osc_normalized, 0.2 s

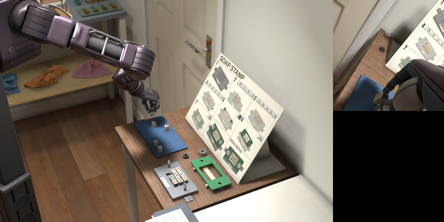R 461 -207 72, 2 -2 -100, 80 -59 3, 3, tips 13 28 105, 14 50 105, 5 37 57, -8 34 51, -17 34 46. Base. Camera -658 -1270 1140, 61 54 -57, 65 -76 -3

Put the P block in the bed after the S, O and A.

[-0.107, -0.143, 0.056, -0.033, 0.001, 0.373, 1.00, 0.000, 0.000, 0.000, 0.000, 0.000, 0.000, 0.000, 0.000, -0.007, -0.003, 0.000, -0.006, -0.002, -0.002, -0.011, 0.000, 0.000, 0.000]
